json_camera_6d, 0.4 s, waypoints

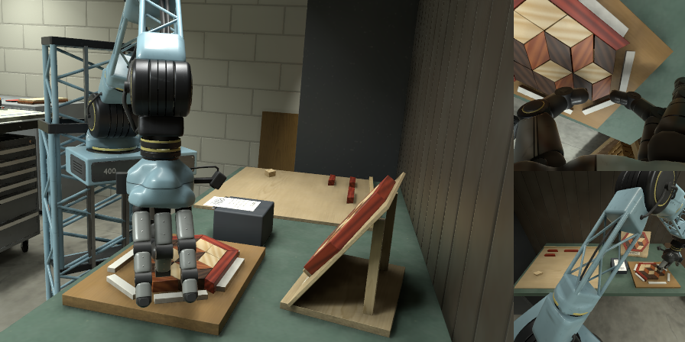R -154 150 702, -6 98 21, 29 22 -93, 33, tips 0 -30 158, 30 124 157, 0 27 160, -30 124 157. Base. Camera 361, 6 -98 -21
{"arm": {"position": [-0.154, 0.150, 0.702], "rotation": [0.957, -0.009, 0.291, 0.286, 0.219, -0.933], "gripper": 0.033, "thumb": [0.000, -0.030, 0.158], "index": [0.030, 0.124, 0.157], "middle": [0.000, 0.027, 0.160], "ring": [-0.030, 0.124, 0.157]}, "base": [0.000, 0.000, 0.000]}

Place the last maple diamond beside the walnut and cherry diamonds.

{"arm": {"position": [-0.119, 0.084, 0.846], "rotation": [0.930, -0.021, 0.367, 0.362, 0.218, -0.906], "gripper": 0.035, "thumb": [0.000, -0.030, 0.158], "index": [0.030, 0.124, 0.157], "middle": [0.000, 0.027, 0.160], "ring": [-0.030, 0.125, 0.157]}, "base": [0.000, 0.000, 0.000]}
